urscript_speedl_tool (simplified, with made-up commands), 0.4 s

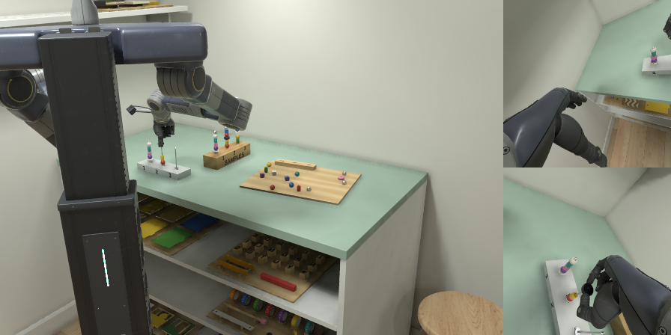R -353 575 1747, -1 100 4, -15 -4 99, 10, tips 17 29 107, 18 63 108, 7 45 65, -10 43 57, -22 41 52. L -641 465 1595, 0 100 0, 17 0 -99, 96, tips 15 12 123, 21 -106 124, 4 -106 125, -13 -107 122, -28 -104 102. Base. Camera 683, -1 36 93, 100 2 0

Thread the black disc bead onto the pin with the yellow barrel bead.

right: speedl(in_tool([-0.001, 0.000, 0.026, 0.00, 0.00, -0.02]), a=5)
right: rq_move(255)
right: set_thumb([0.000, 0.000, 0.000])
right: set_index([0.000, 0.000, 0.000])
right: set_middle([0.000, 0.000, 0.000])
right: set_ring([0.000, 0.000, 0.000])
right: set_little([0.000, 0.000, 0.000])
left: speedl(in_tool([0.000, 0.000, 0.000, 0.00, 0.00, 0.00]), a=5)
left: rq_move(0)
left: set_thumb([0.000, 0.000, 0.000])
left: set_index([0.000, 0.000, 0.000])
left: set_middle([0.000, 0.000, 0.000])
left: set_ring([0.000, 0.000, 0.000])
left: set_little([0.000, 0.000, 0.000])
set_base([0.000, 0.000, 0.000])
